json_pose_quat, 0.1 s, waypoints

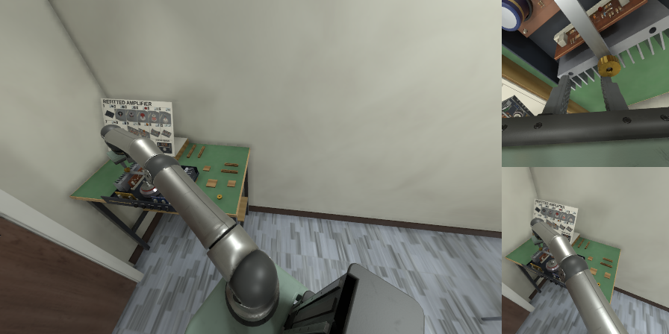R 845 -40 101, 34 0 -94, 1 100 0, 39. Camera -17 85 688, 43 -57 -70, -80 -60 0
{"arm": {"position": [0.845, -0.040, 0.101], "rotation": [0.174, 0.006, 0.985, 0.001], "gripper": 0.039}}

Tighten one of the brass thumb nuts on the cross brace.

{"arm": {"position": [0.815, -0.048, 0.101], "rotation": [0.171, 0.001, 0.985, 0.001], "gripper": 0.038}}
